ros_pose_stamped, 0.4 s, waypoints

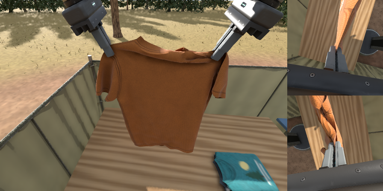R 481 -197 1412, 21 32 -92, 98 -13 17, 4. L 512 85 1412, 13 -36 -92, -98 7 -17, 2. Base. Head -1 36. Camera 138 -2 1530, 81 -1 -59, -2 -100 0
right_pose: {position: {x: 0.4811, y: -0.1970, z: 1.4120}, orientation: {x: -0.729, y: -0.657, z: -0.187, w: 0.050}}
right_gripper: {position: 0.0038}
left_pose: {position: {x: 0.5115, y: 0.0848, z: 1.4123}, orientation: {x: 0.657, y: -0.729, z: 0.181, w: 0.071}}
left_gripper: {position: 0.0024}
base: {forward: 0.0000, left: 0.0000, turn_left: 0.000}
head: {pan: -0.019, tilt: 0.627}

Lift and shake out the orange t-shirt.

right_pose: {position: {x: 0.4810, y: -0.1969, z: 1.4121}, orientation: {x: -0.729, y: -0.657, z: -0.186, w: 0.050}}
right_gripper: {position: 0.0057}
left_pose: {position: {x: 0.5114, y: 0.0849, z: 1.4125}, orientation: {x: 0.656, y: -0.729, z: 0.181, w: 0.071}}
left_gripper: {position: 0.0000}
head: {pan: -0.018, tilt: 0.629}
